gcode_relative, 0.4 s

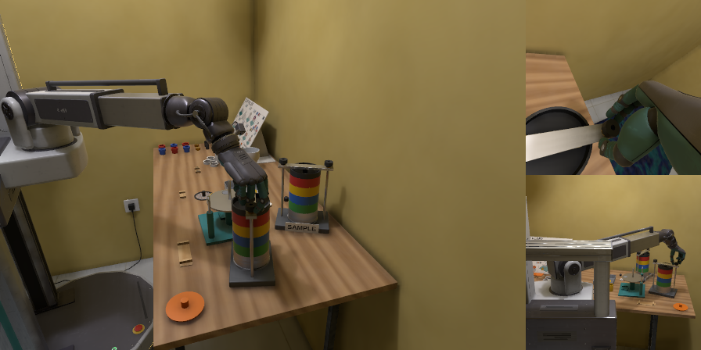R 485 -662 1018, -1 1 -100, 39 -92 -1, 32, tips 15 24 122, 24 71 123, 6 71 123, -8 31 78, -18 32 70. Base. Camera 204 -1240 1376, 43 80 -40, 88 -48 0

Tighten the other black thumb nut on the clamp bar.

G91 G1 X-0.4 Y-1.2 Z0.1 A0.1 B-0.3 C47.4 S21.1
M100 (thumb) 0.4 5.5 0.0
M100 (index) 0.1 -7.3 0.0
M100 (middle) 0.0 -5.2 0.1
